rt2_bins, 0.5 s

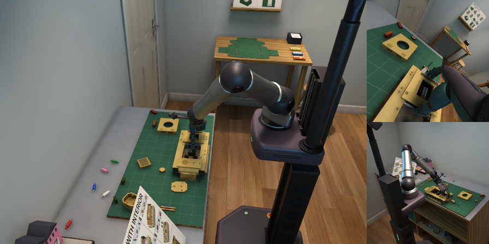R 415 -69 84, 1 0 -100, 1 -100 0, 88, tips 15 -5 125, 24 98 125, 6 98 125, -10 43 56, -22 42 51. Base. Camera 291 1112 1010, 12 -81 -58, -99 -15 0

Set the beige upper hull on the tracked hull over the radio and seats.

0 131 124 141 128 128 128 6 128 127 128 128 129 128 128 129 128 128 126 134 128 127 132 128 128 128
